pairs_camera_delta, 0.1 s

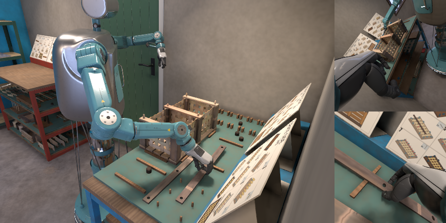R 157 253 934, 11 81 58, 81 26 -52, 14, tips 15 26 124, 15 65 125, 7 44 73. L -40 -307 1536, -2 90 43, -36 -41 84, 25, tips 17 -19 107, 17 -75 107, 6 -43 74. Base. Camera 655, 2 -90 -43

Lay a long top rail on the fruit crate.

R: position x=+0 y=-2 z=-1 grip=-14 thumb thumb_x=+3 thumb_y=+28 thumb_z=-10 index index_x=+5 index_y=-26 index_z=-11 middle middle_x=+0 middle_y=+0 middle_z=-3 | L: position x=+0 y=+0 z=+0 grip=-1 thumb thumb_x=+0 thumb_y=+0 thumb_z=+0 index index_x=+0 index_y=+0 index_z=+0 middle middle_x=+0 middle_y=+0 middle_z=-1
